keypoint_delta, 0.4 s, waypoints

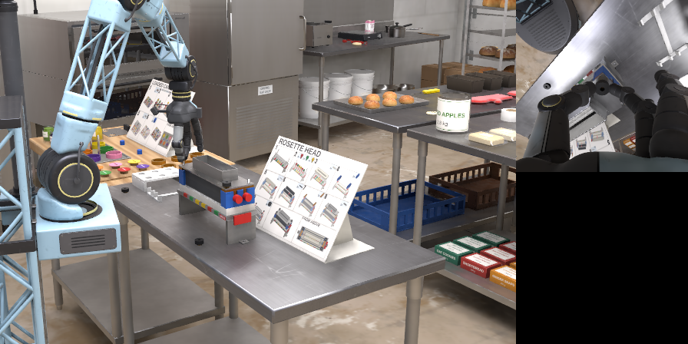R -243 625 2295, 0 100 0, 20 0 98, 21, tips 0 -23 175, 30 97 176, 0 22 178, -30 94 177. Base. Camera 841, 0 29 96, 100 0 0

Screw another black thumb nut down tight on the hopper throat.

R500511499502500515497500486t500508497i500500500m500486495r500500500
